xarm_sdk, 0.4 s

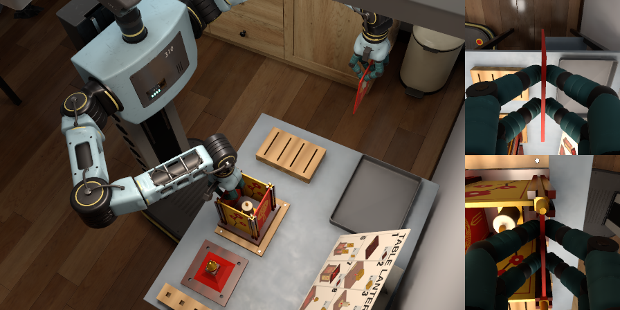R 425 -115 158, -4 0 -100, -99 -16 4, 0, tips 18 -7 130, 19 7 131, -19 7 131, -19 -7 130. L 566 332 317, 0 0 -100, 99 16 0, 0, tips 19 7 130, 19 -6 130, -19 -6 130, -19 7 130. Base. Camera 889 -453 1317, -39 32 -86, 77 63 -11
right.set_servo_cartesian([425.1, -115.3, 158.4, 177.8, 0.2, -81.1])
right.set_gripper_position(0)
right.move_thumb(18.5, -7.2, 130.1)
right.move_index(18.6, 6.8, 130.6)
right.move_middle(-18.6, 7.2, 130.5)
right.move_ring(-18.6, -6.7, 130.4)
left.set_servo_cartesian([565.6, 332.3, 317.4, 179.9, 0.0, 99.4])
left.set_gripper_position(0)
left.move_thumb(18.6, 7.2, 130.3)
left.move_index(18.6, -5.9, 129.9)
left.move_middle(-18.6, -6.0, 130.0)
left.move_ring(-18.6, 7.2, 130.1)
base.move(0.0, 0.0, 0.0)

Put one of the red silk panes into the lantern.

right.set_servo_cartesian([425.1, -115.0, 158.1, 177.8, 0.2, -81.1])
right.set_gripper_position(148)
right.move_thumb(18.5, -21.9, 130.4)
right.move_index(18.6, 21.8, 131.0)
right.move_middle(-18.6, 22.2, 131.0)
right.move_ring(-18.6, -21.5, 130.8)
left.set_servo_cartesian([565.4, 332.2, 317.6, 179.9, 0.1, 99.4])
left.move_thumb(18.6, -10.8, 120.3)
left.move_index(18.6, 23.8, 108.1)
left.move_middle(-18.6, 24.0, 108.0)
left.move_ring(-18.6, -23.7, 108.8)
base.move(-0.2, 0.1, 0.0)
